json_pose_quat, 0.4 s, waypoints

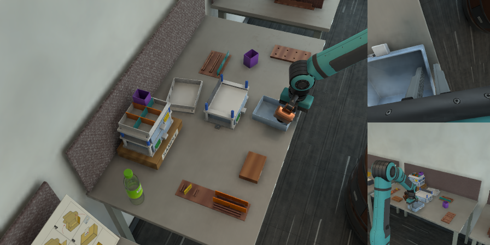R 529 345 668, 0 0 -100, -97 -25 0, 20. Camera 94 1246 1860, 48 -39 -78, -70 -71 -8
{"arm": {"position": [0.529, 0.345, 0.668], "rotation": [0.000, 0.792, -0.611, 0.001], "gripper": 0.020}}

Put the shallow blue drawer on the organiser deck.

{"arm": {"position": [0.529, 0.345, 0.667], "rotation": [0.001, 0.794, -0.608, 0.000], "gripper": 0.000}}
